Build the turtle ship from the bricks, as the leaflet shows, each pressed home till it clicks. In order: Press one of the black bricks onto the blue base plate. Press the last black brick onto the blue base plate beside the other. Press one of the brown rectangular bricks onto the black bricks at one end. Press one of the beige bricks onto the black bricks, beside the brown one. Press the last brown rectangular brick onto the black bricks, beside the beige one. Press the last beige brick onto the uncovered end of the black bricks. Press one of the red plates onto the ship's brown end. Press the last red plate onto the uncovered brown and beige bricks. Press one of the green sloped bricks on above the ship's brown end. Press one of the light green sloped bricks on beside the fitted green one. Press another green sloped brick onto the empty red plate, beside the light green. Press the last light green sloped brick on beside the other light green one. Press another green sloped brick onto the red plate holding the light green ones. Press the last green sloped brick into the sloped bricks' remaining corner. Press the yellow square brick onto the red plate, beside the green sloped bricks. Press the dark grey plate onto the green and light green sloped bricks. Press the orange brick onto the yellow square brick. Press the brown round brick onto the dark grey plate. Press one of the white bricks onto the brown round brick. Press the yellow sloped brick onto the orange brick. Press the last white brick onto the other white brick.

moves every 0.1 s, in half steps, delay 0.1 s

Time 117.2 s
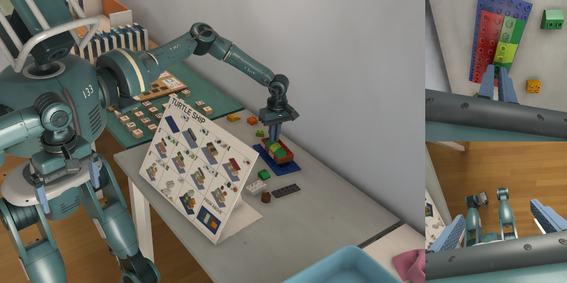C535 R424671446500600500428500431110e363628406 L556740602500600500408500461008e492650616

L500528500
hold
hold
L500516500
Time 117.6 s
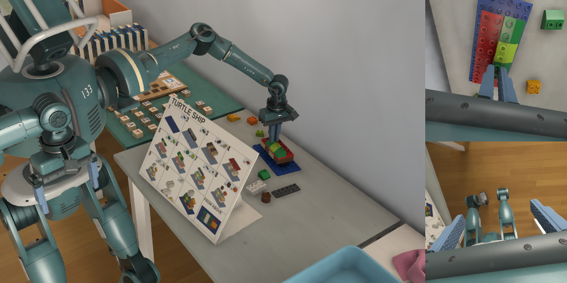C535 R424671446501600500428500431110e363628406 L556740602501600500408500461008e492650616

L500506500
L500502500
L500500500501502502510
L500500500501500502509
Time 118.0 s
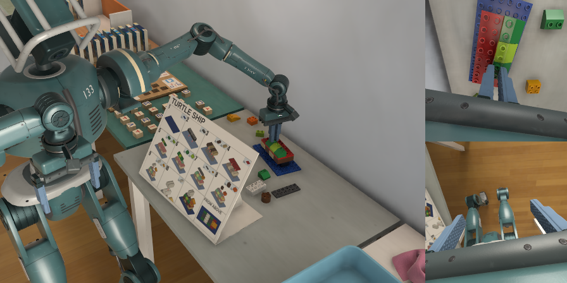C535 R425671446500600500428500431110e363628406 L556740602500600500408500462008e491650616

hold
L500500500500500500500
L500498500
L498486501
L497474505500502500527
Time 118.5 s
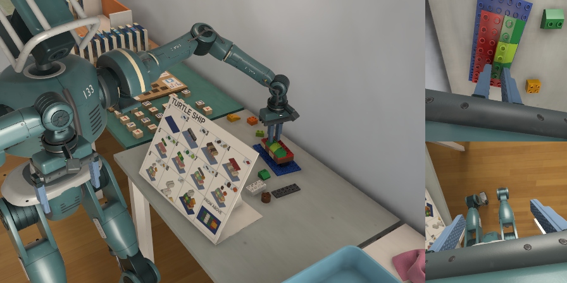C535 R425671446500600500428500431110e363628406 L556740602499600500408499462017e492650616

L492468528500510500500
L486470557500518500500
L480478578500526500500e469486522
L480492584500532500500
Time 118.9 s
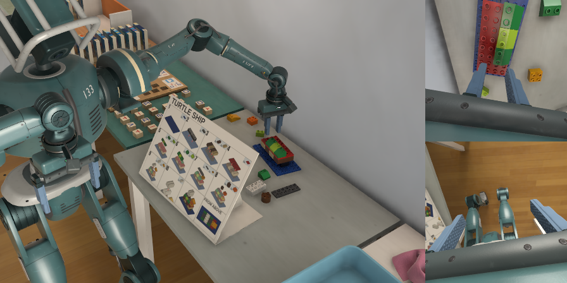C535 R425671446500600500428500431110e363628406 L554733610499600500404500470041e486646620

L482520580500534500500
L484548573500534500500
L485562566500534500500
L486562563500534500500
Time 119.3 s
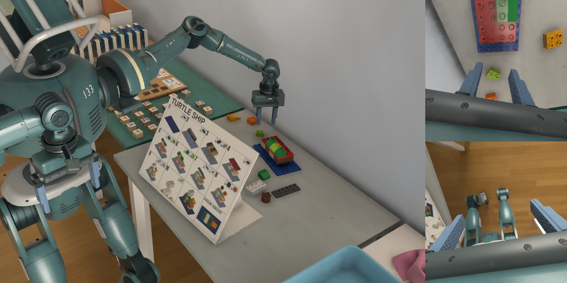C535 R425671446500600500428500431110e363628406 L551737625500600500400500492044e485646621

L489550549500530500500
L493534532502526499500
L495522515502516499500
L497514505500506500500
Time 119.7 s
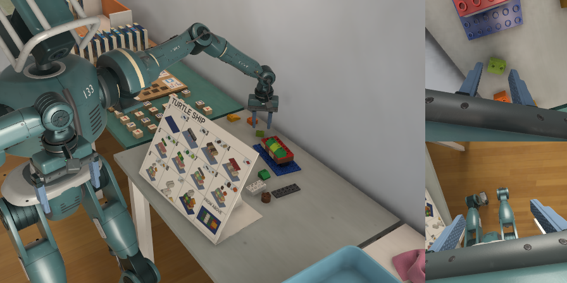C535 R425671446500600500428500431110e363628406 L548748636500600500401500514044e488651619

L500508500
hold
hold
hold
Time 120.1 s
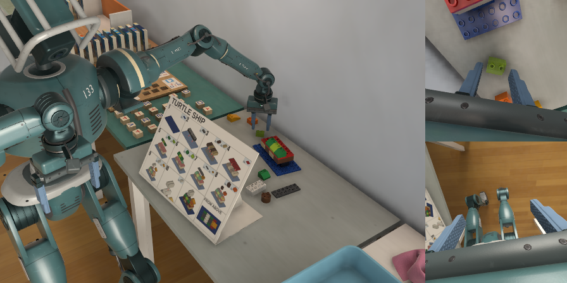C535 R425671446500600500428500431110e363628406 L548750636500600500401500517044e489652619

L500510500
L500520503500498500500
L501524502
L500520500
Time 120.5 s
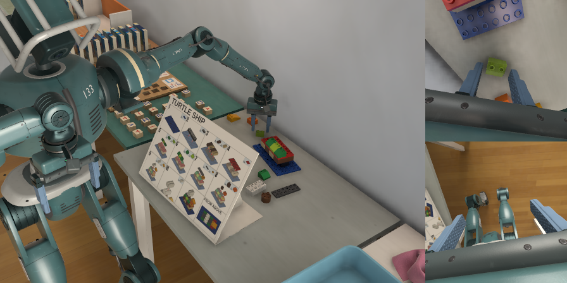C535 R425671446500600500428500431110e363628406 L548752637500600500401500516044e490653618

L500514500
L500510500
hold
hold
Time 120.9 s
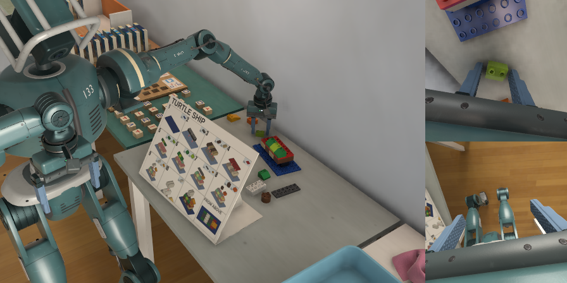C535 R425671446500600500428500431110e363628406 L548755637500600500401500516044e492655616

L500500500500500500473
hold
hold
hold
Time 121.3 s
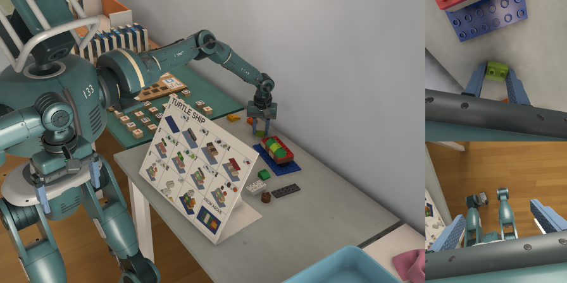C535 R425671446500600500428500431110e363628406 L548755637500600500401500516031e492655616

hold
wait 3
L500486500500502500500
L499470498500506500500
L502448487500516500500
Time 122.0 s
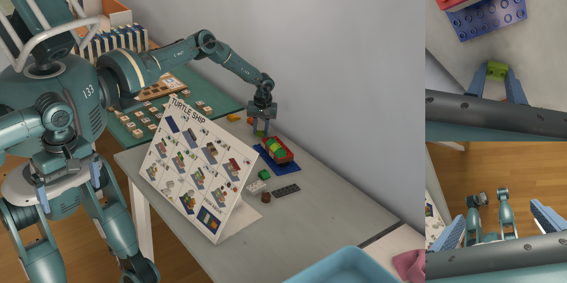C535 R425671446500600500428500431110e363628406 L548754637500600500401500517030e491654617

L510432472500530500500
L520428453500540500500e472478516
L527432434500546500500e487488509
L531436423500548500500e497496503
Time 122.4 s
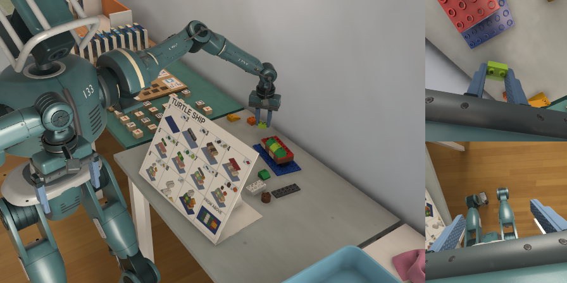C535 R425671446500600500428500431110e363628406 L550741631500600500407500536030e486649621

L531440420500550500500
L532460421500550500500
L531486423500550500500
L533508421500550500500
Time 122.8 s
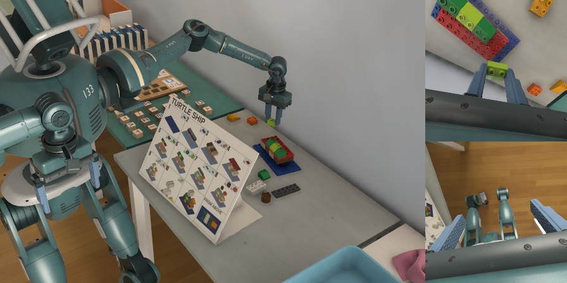C535 R425671446500600500428500431110e363628406 L557729614500600500426500567030e487649620

L531518426500548500500
L522522443500542500500
L515524463500532500500
L507520483499518498500
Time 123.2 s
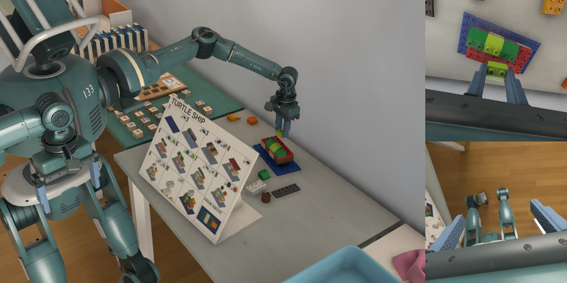C535 R425671446500600500428500431110e363628406 L563732599500600501454499589030e494653615

L502514493499508498500
L500506500
hold
hold
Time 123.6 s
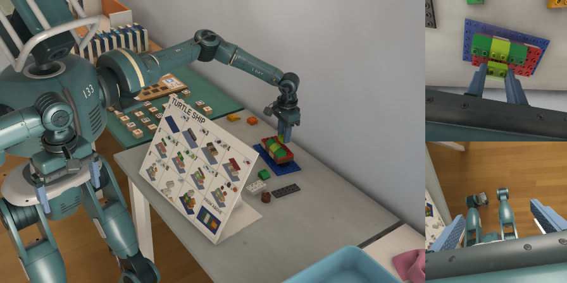C535 R425671446500600500428500431110e363628406 L564735597501600500462500592030e495654613

hold
L501504502500500503500
L503508500
L504516499
L502522499
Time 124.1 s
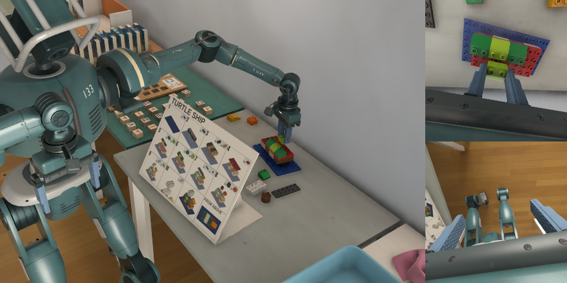C535 R425671446500600500428500431110e363628406 L564736597499600500462500592030e496654612

L500524500
L500520500
L499512498
L496506498
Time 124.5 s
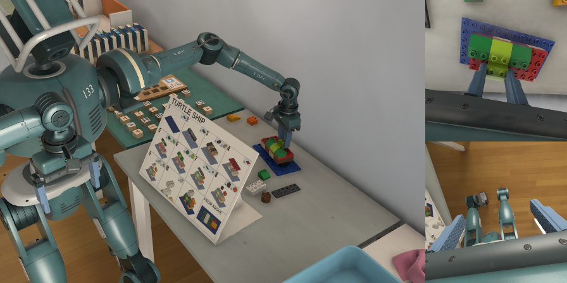C535 R425671446500600500428500431110e363628406 L565741597499600500462500592030e497656611

L497504500
L498504501
L500504500
L500506500
